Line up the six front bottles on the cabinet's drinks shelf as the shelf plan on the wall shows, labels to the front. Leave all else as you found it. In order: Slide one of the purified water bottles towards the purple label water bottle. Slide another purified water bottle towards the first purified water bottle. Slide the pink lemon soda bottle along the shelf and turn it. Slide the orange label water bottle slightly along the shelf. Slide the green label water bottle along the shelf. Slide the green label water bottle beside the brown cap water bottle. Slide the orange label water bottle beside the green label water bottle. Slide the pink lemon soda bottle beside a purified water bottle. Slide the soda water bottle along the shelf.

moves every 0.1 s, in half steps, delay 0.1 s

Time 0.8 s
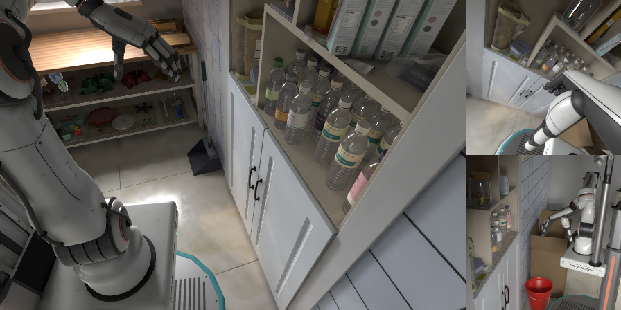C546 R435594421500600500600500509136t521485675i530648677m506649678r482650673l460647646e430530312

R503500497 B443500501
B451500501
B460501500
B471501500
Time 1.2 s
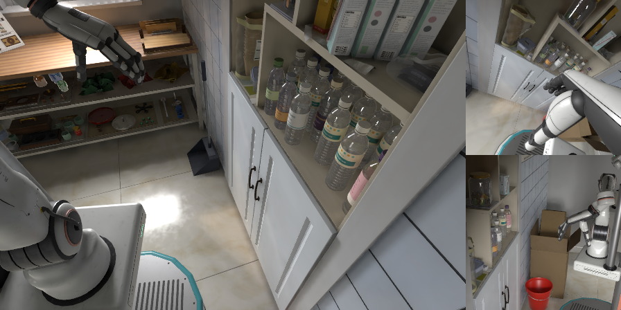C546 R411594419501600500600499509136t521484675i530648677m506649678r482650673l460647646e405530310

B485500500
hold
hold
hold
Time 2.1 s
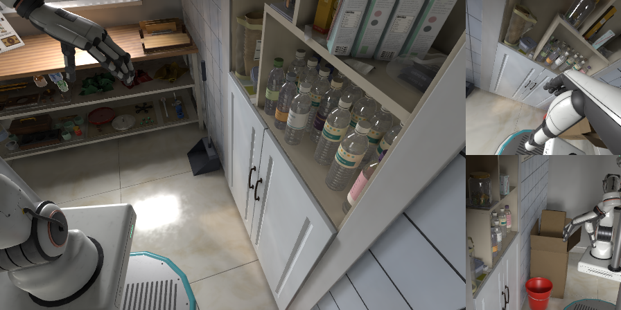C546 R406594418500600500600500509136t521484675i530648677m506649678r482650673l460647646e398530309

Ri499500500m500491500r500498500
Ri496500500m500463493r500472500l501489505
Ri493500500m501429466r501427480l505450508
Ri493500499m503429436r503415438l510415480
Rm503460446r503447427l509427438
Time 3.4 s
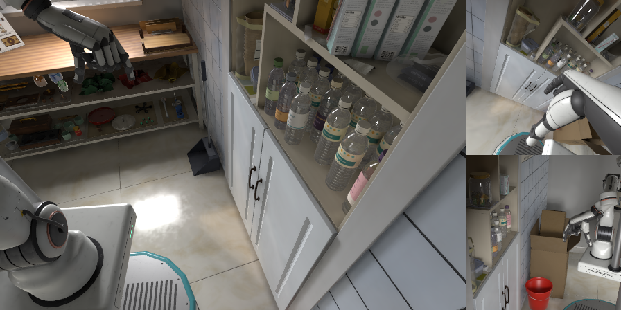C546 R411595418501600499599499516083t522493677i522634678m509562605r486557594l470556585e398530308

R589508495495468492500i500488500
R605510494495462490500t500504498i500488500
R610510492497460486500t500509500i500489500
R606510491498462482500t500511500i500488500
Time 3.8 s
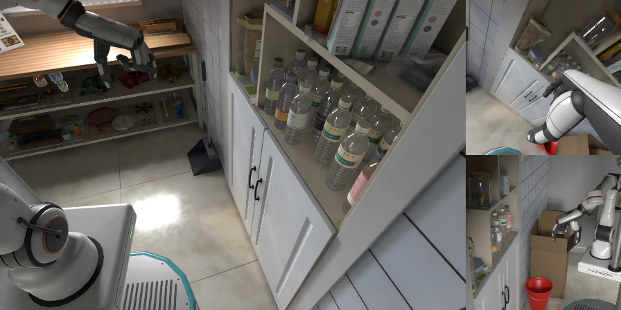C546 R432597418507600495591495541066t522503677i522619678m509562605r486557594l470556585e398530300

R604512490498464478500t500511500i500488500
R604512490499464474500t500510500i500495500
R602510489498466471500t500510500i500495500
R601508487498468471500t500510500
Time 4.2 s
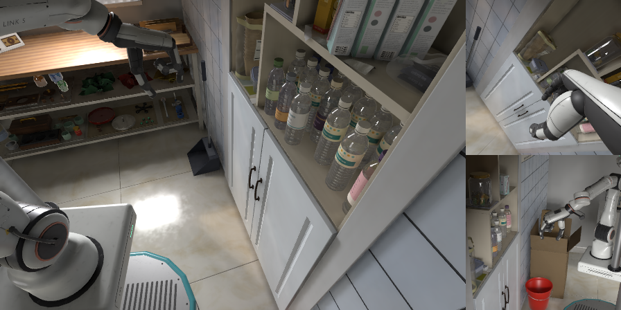C546 R459600416527596496572483567045t522518677i522607678m509562605r486557594l470556585e394531293

R598508483496470471500t500510500
R597508481495470468500t500506499i500492499m500500499r500500499l501500499
R594506477495470468500t500501500i500499500m500500501r500501500l501500500
R595506474493472467500t500501500i500499500m500500501
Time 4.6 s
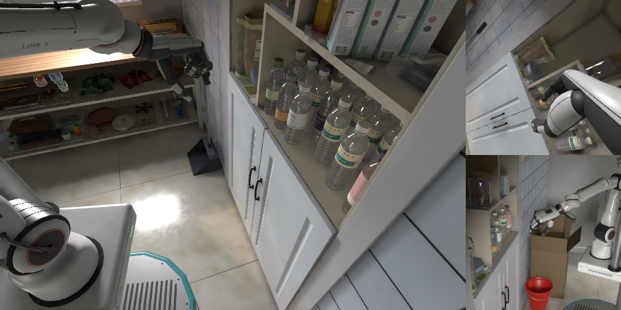C546 R481602413547588499550474583033t522527676i522601678m509561605r486557594l470556584e390531293

R590504470493472467500t499502500i499503500
R587502468491472467500t500502500
R585500466491472467500t500501500
R584500463490472469500
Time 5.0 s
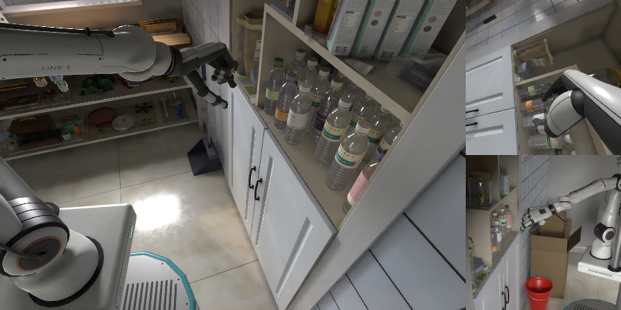C546 R499602408564577504528472592033t521528677i521604678m509561605r486558594l470556585e389531296

R581498460488474468500
R578496457488474470500
R578494457490474471500
R579494459490474469500
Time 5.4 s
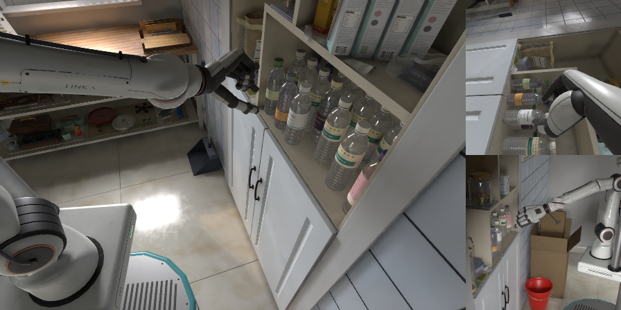C546 R519601400579559515498478597033t521529677i521604678m509562606r486558594l470556585e392530303

R580494464492476469500
R580496464494478470500
R582496462495478468500
R584494463498478465500
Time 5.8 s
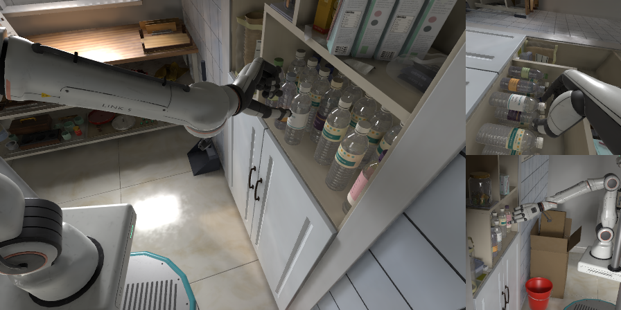C546 R535600393586543526478485596033t521529677i521604678m509562606r486558594l470556585e400530309

R586496464501478464500
R585496466501478464500
R576496469503482465500
R561496474503486469500
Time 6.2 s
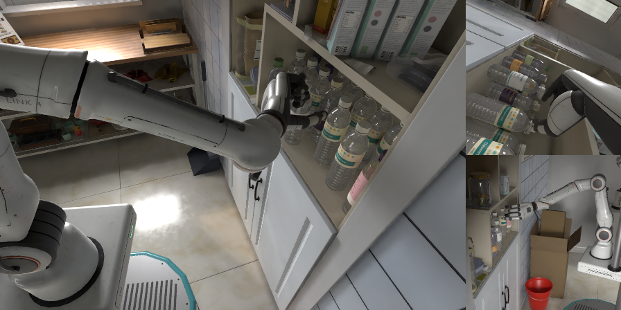C546 R556598386589517543457495590033t521529677i521604678m509562606r486558594l470556585e424534312

R544496480503490475500
R529494485503494482500
R512496492502498490500
hold
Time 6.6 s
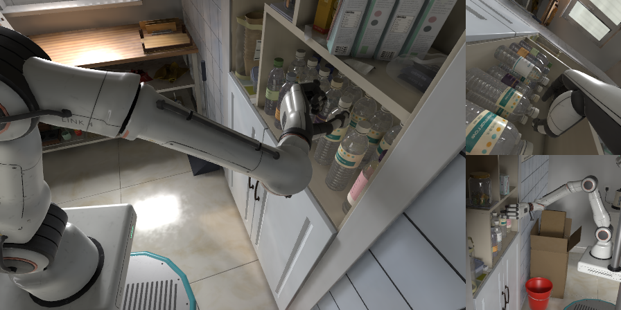C546 R563597383588504548452499588033t521529677i521604678m509562606r486558594l470556585e433537312

hold
hold
R498498499
R498496499
hold
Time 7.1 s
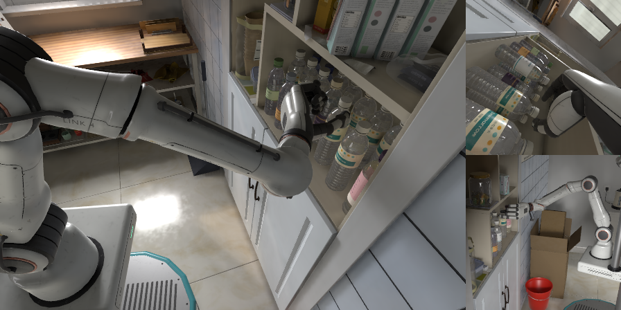C546 R563597383588504548452500588033t521529677i521604678m509562606r486558594l470556585e434538312

R496496499
hold
hold
hold
R512500507t500505500i500496500
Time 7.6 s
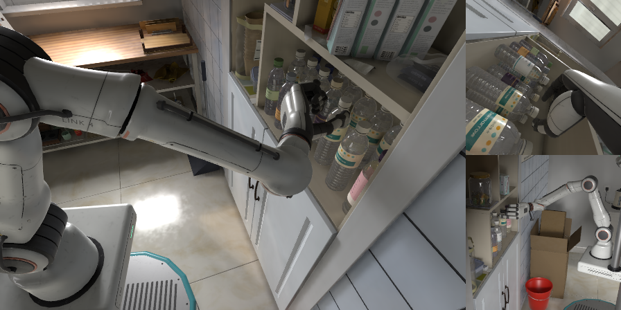C546 R563596383588504548452500588033t521529677i521604678m509562606r486558594l470556585e434537312

R528500517
R535502520t500505500i500496500
R533500519t500504500i500496500
R523498513t500504500i500496500
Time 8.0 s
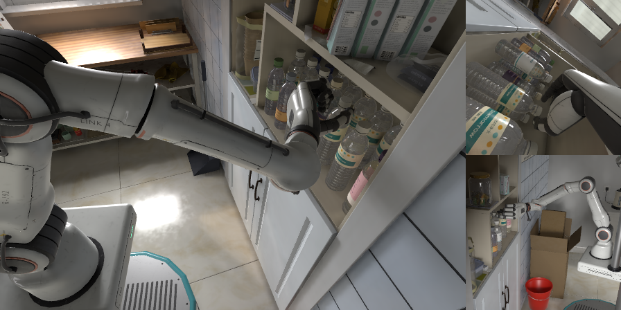C546 R569597387588504548452500588026t522534677i522601678m509561605r486558594l470556585e440541314

R512496507t500504500i500495500
R504498501t500504500i500495500
Rt500504500i500495500
Rt500504500i500495500
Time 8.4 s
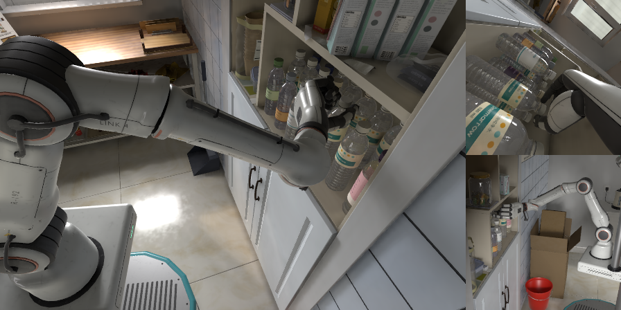C546 R572597388588504548452500588018t522539677i522596678m509561605r486558594l470556585e441542315

Rt500504500i500495500
Rt500504500i500495500
Rt500499500i500495500
Rt500504499i500495499r500500499
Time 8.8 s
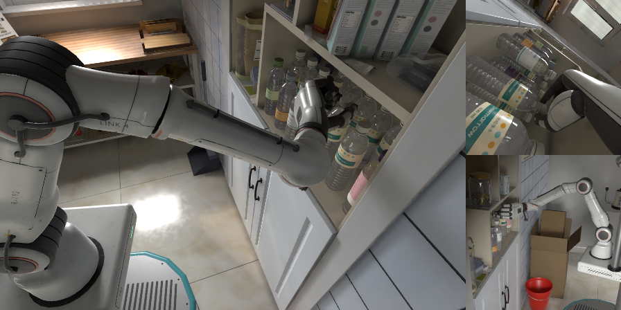C546 R572597388588504548452500588013t522542677i522591678m509561605r486558594l470556585e441541314

Rt500514496i501487496m500500496r500500496l500500497
Rt502524493i503479493l500500496
Rt502525492i504477492m500500495r500500496l501500496
Rt502526492i504476492m500500495r500500496l501501496
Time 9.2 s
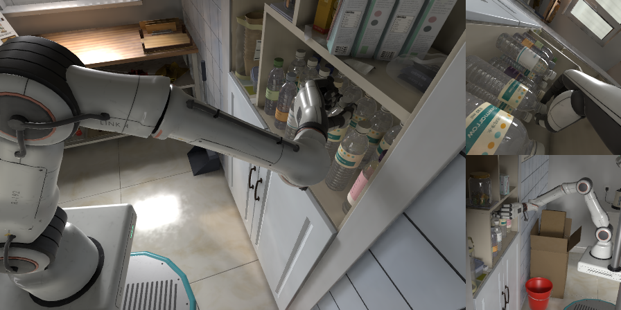C546 R572597388588504548452500588010t522544676i522589678m509562601r486557590l470556581e441542315

Rr500500496
Rm500500496r500501496l500501497
Rt502525492m500500496r499501496l500501497
hold
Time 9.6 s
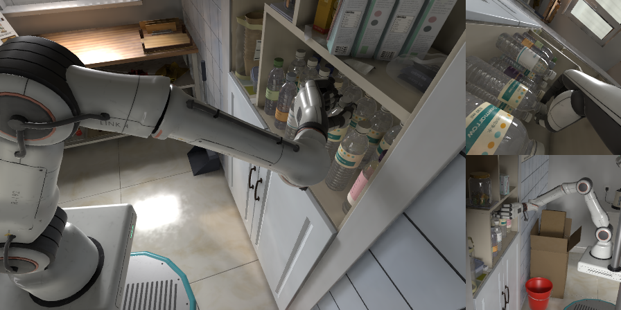C546 R572597388588504548452500588010t522544676i522589678m509562596r486558585l470557577e441542315

R497498497m500500496r499501496l500501497
hold
Rm500501496r500501497l500501497
Rr500502498
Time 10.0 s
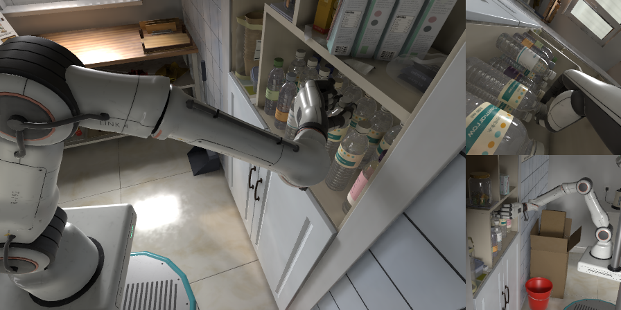C546 R572597388588504548452500588010t521544676i522589678m509562591r486559581l469559573e441541314

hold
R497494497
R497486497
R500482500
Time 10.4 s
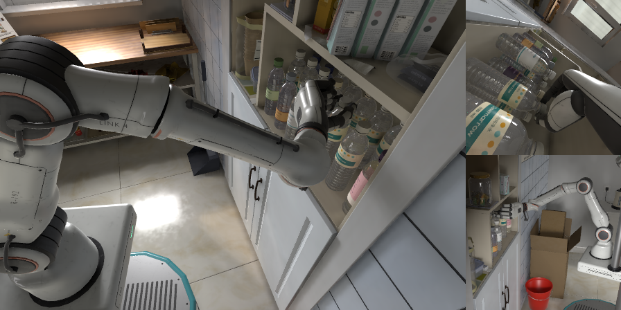C546 R572597388588504548452500588010t522544676i522589678m509563590r486560580l469559572e441541314

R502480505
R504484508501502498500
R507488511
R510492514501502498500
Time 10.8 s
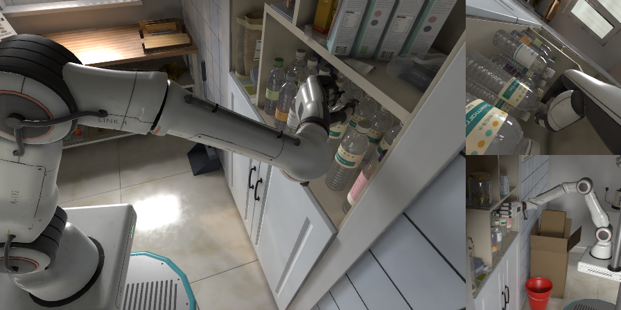C546 R573594390588504547453500588010t523544676i522589678m509563590r486560580l469559572e441541315

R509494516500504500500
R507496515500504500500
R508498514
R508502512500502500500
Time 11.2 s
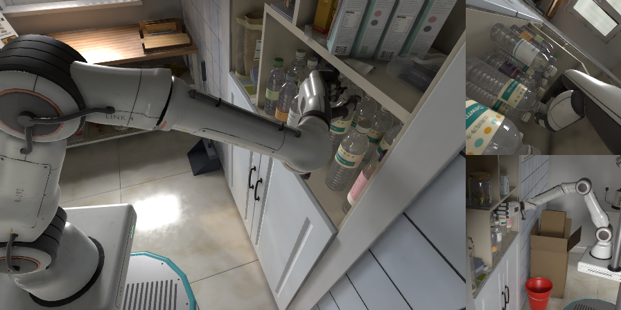C546 R576594393589504545455500589010t523544676i522589678m509563590r486560580l469559572e442542316

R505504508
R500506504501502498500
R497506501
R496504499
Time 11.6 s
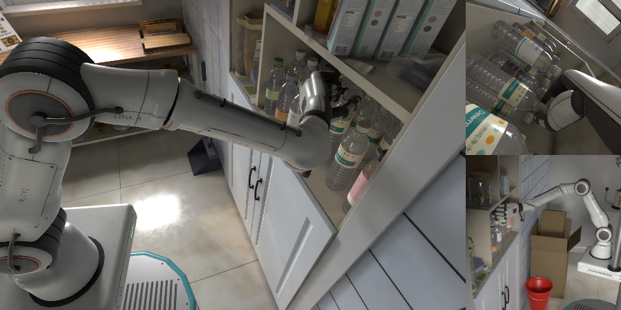C546 R577596395590504544456500590010t523544676i522589678m509563590r486560580l469559572e443543318

hold
hold
R499500497t500512497i502488497
R499502497t501500500i500499500
Rt500499500i500501500
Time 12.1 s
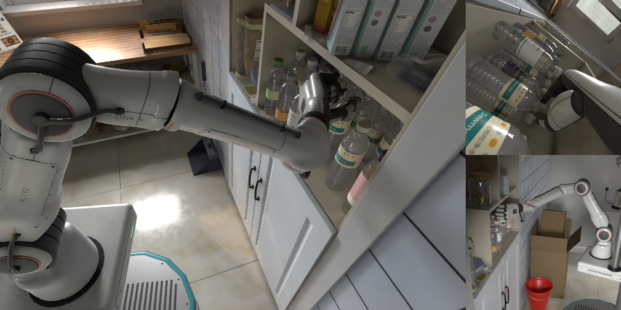C546 R577597396590503544456500590012t523543676i522590679m509563590r486560580l469559572e444543318

Rt500499500i500501500
Rt500499500i500501500
Rt500498500i500502500
Rt500494500i500506499m500501504r500500504l501498504
Rt499495500i499506499m500499506r500498505l500498504
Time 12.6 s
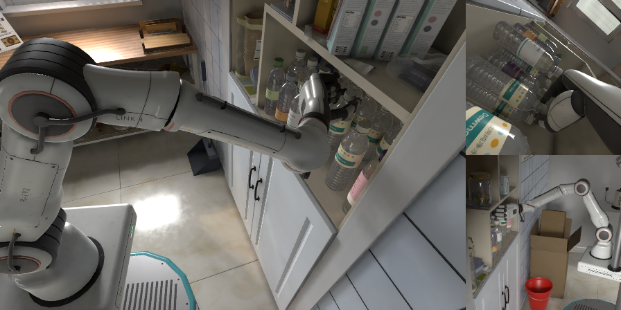C546 R577597395590503544456500590015t522541677i522593679m509563590r486560580l469559572e444543318

Rm500499511r500496506l501497508
Ri499500500m500497507r500498508l500499505
R495498496t500496500i500502500m500498506l501500504
R478498485t500492500i500505500m500500503r500501505l501500502
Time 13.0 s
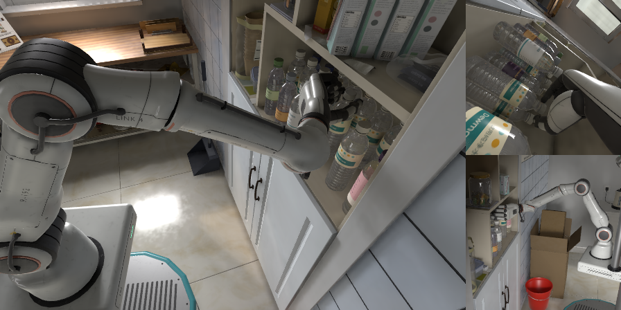C546 R577597395590503544456500590022t522536677i521599678m509561600r486557588l469556580e444543318

R455496471m500501503r500500503l501500502
R437494451500502500500m500501502l500500502
R435496435500504500500i500501500m500501502l500500502
R448498421r500500501
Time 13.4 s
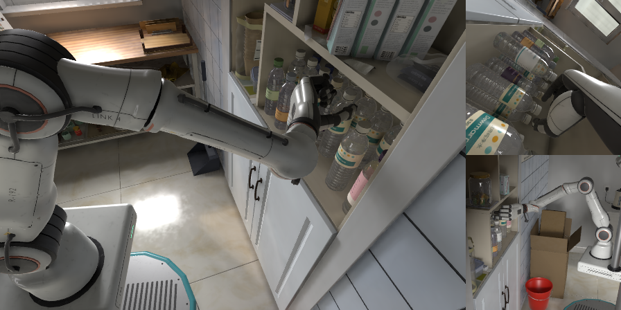C546 R569597389590503543457500590032t522529677i521604678m509561604r486557593l470556583e437539315

R467498411499502502500l501499501
R491498405499504502500
R507498407
R514498422500502500500
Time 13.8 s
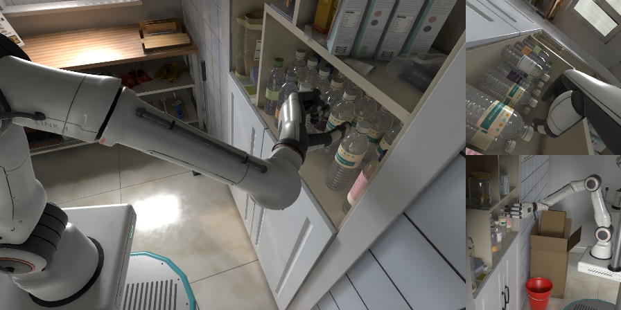C546 R561597371591504541459500591033t522529677i521604678m509562605r486557594l470555584e429535309

R515498444
R509498469500502500500
hold
hold
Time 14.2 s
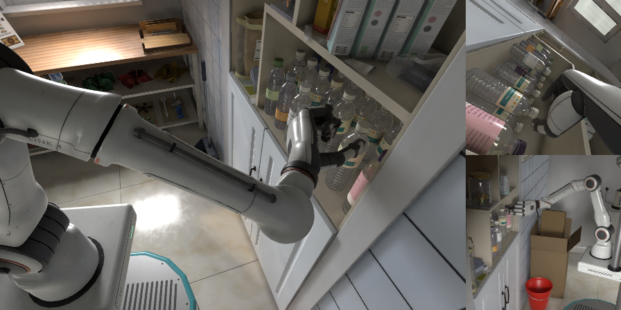C546 R564597358591504540460500591033t522528677i521604678m509562605r486557594l470555584e431536306

hold
R514498507t500503500i500497500
R531498514t500505500i500495500
R539500517
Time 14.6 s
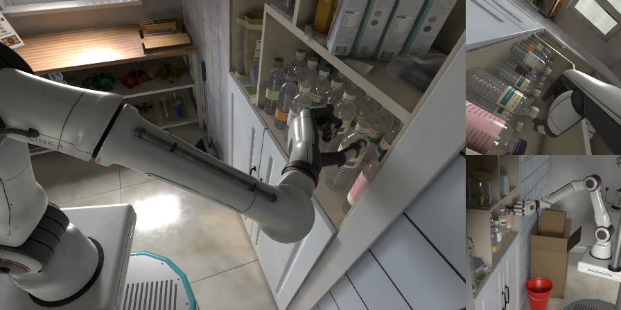C546 R566597359592504540460500592032t522529677i521603678m509562605r486557594l470555584e432536306

R537498516t500504500i500495500
R526498512t500504500i500495500
R514498507i500495500
Rt500504500i500495500
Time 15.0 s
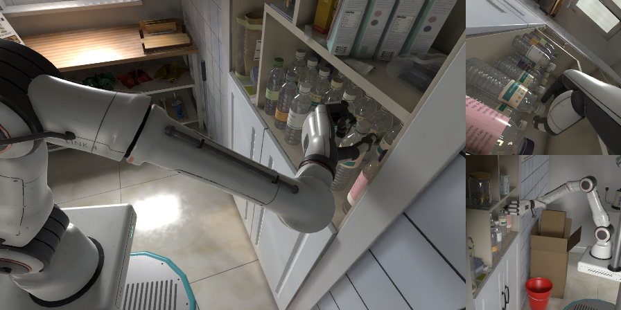C546 R574597363592504540460500592022t522536677i522596678m509562605r486557594l470555584e438540307

Rt500504500i500495500
Rt500504500i500495500
Rt499504500i500495500
R499498497t499504500i499499500
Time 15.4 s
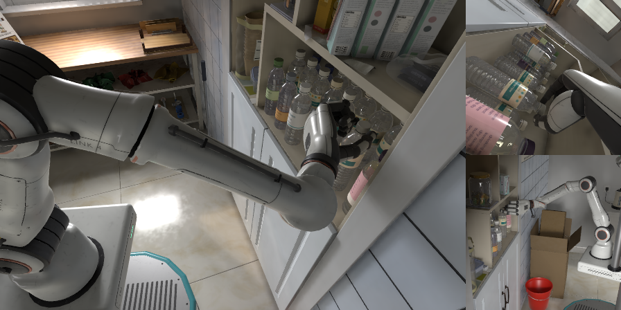C546 R574597363592504540460500592015t522540677i522591678m509562605r486557594l470555584e438540308

Rt499504500
Rt500504499i501493498
Rt501512496i503483495m500500497r500501496l500501497
Rt502520494i504475492m500499495r500500496l501500496
Rt502523493i504475492r500500496l501501496
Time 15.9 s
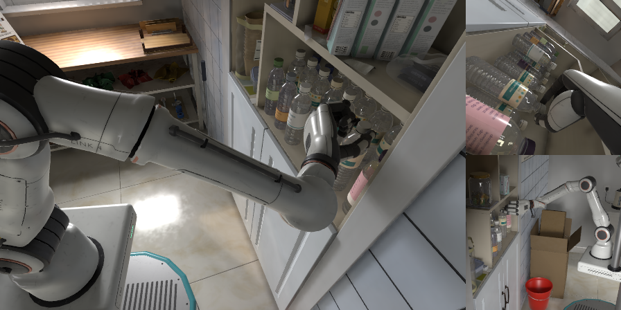C546 R575597363592504540460500592011t521543676i522589678m509562604r486557593l470555584e439540307

Rm500500495r500500496l501501496
Rt502524493m500500495r500500496
R498496499m500500496r500501496l500501497
R498490499m500500496r500501496l500501497
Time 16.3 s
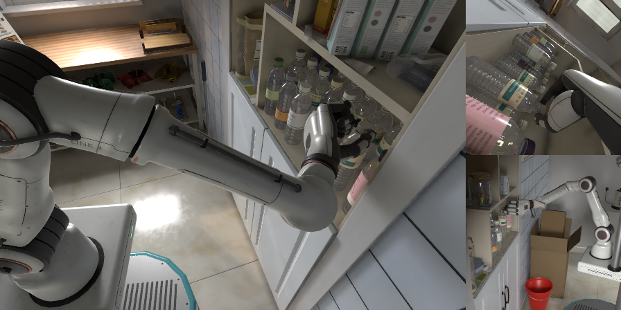C546 R575597363592504540460500592010t521543676i522588678m510562598r486557587l470557578e439540308

R496484499m500500496r499501496l500501497
R498480499m500500496r499501496l500501497
R501482503t501524492m500501496l500501497
R504488512500498500500r500502498l500501498
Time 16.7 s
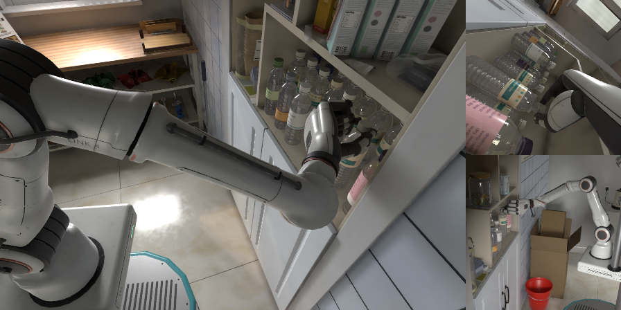C546 R575595363592504540460500592010t523543676i522588678m510562592r486558582l470558574e438539308

R508492520501496498500m499502498
R513494528501496498500
R515496533500494500500r499502499
R516494536501494498500
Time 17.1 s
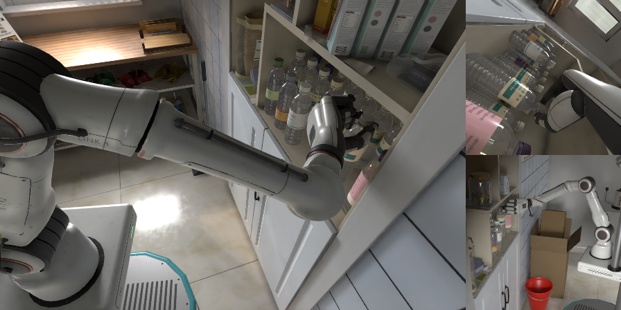C546 R577594369590504542458500591011t523543676i522588678m509564589r486560580l469559572e441541309

R516496536501494498500
R515496535
R512498530500496500500
R509502522
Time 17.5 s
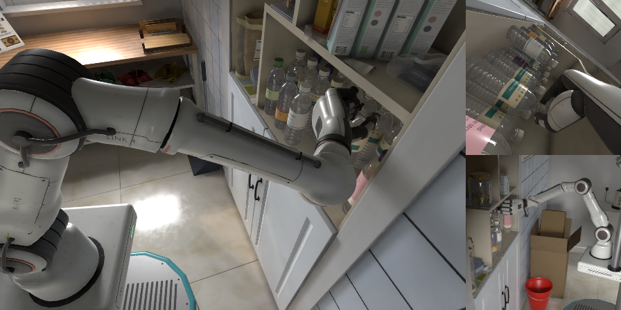C546 R581594376589504546454500589011t523543676i522588678m509564589r485561580l469559572e445544311

R505508515502498501500
R500508506
R498506499
hold
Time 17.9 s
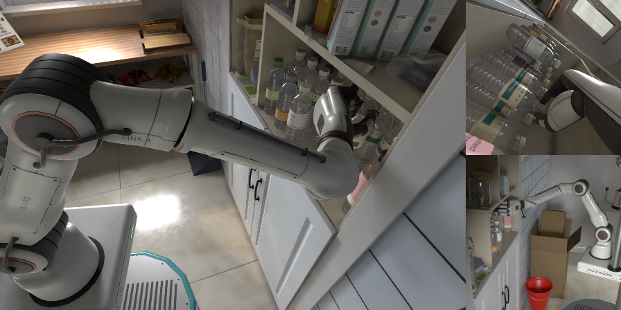C546 R583596380588504547453499588011t523543676i522588678m509564589r485561580l469559572e448546312

hold
R497500497t500512497i502487496
R497502497t501500500i500499500
Rt500499500i500501500
Rt500499500i500501500
